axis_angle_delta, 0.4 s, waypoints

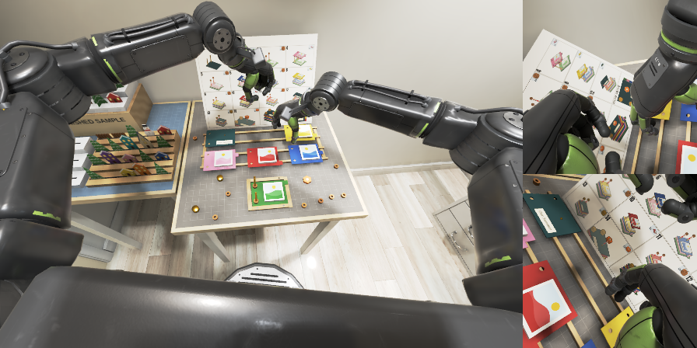R 563 -33 93, -1 -1 -100, 77 63 -1, 72, tips 15 4 125, 24 91 126, 7 90 125, -10 41 66, -21 39 59. L 585 53 199, 0 0 -100, -77 64 0, 8, tips 18 -30 106, 18 -64 107, 6 -43 74, -10 -40 66, -22 -39 59. Base. Head 5 57. Camera 94 5 547, 55 5 -84, 9 -100 0

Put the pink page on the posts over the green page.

right position: -2.8 8.9 -1.2; rotation: 0.01 -0.07 -1.00 11.2; gripper: 6.4; thumb: 0.0 0.7 0.0; index: 0.0 -0.3 0.0; middle: 0.0 -0.4 0.0; ring: 0.0 0.0 -0.1; little: 0.1 0.0 0.0
left position: 4.7 0.7 0.0; rotation: 0.04 -0.02 -1.00 9.1; gripper: 0.8; thumb: 0.0 0.0 -0.1; index: 0.0 0.0 0.0; middle: 0.0 0.0 0.0; little: 0.0 0.0 0.0
base: 0.0 0.0 0.0
